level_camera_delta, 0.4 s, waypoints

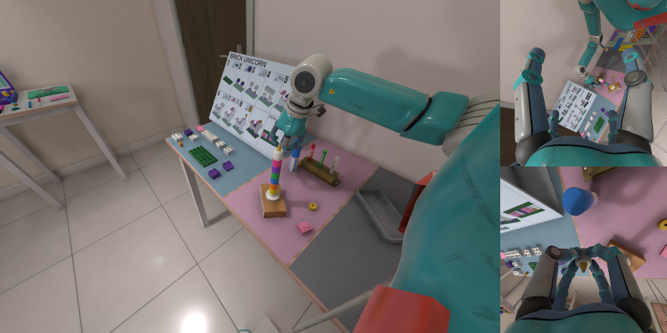R 100 314 443, -12 97 22, -34 16 -93, 16, tips 0 -13 121, 13 0 121, 0 17 123, -17 0 123. L -253 -102 128, 92 28 27, 25 12 -96, 126, tips 0 73 123, 73 0 123, 0 -73 123, -73 0 123. Base. Head -42 42. Camera 455, 0 67 74, 100 0 0

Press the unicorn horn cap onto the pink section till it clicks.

R572461466512527518486t500520487i472501480m499467475r534501474 L500500500500500500500 B500500500
